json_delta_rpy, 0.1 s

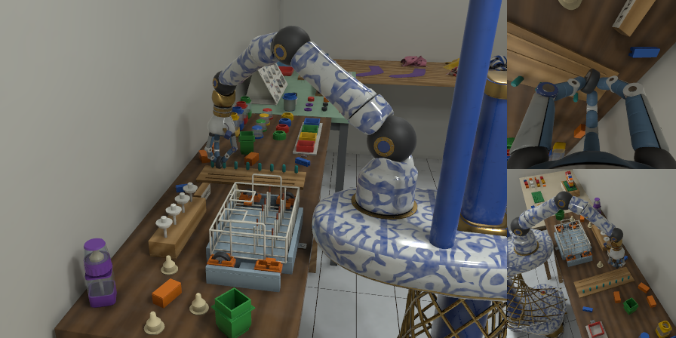R 582 -274 88, 11 1 -99, 99 1 11, 17, tips 0 -18 147, 15 9 146, -11 8 146. Base. Camera 122 1087 686, 22 -89 -41, -97 -24 -1

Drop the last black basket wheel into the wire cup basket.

{"arm": {"position": {"x": -11.9, "y": 21.9, "z": 9.3}, "rotation": {"roll": 0.1, "pitch": 0.2, "yaw": -3.9}, "grip": 0.01}}
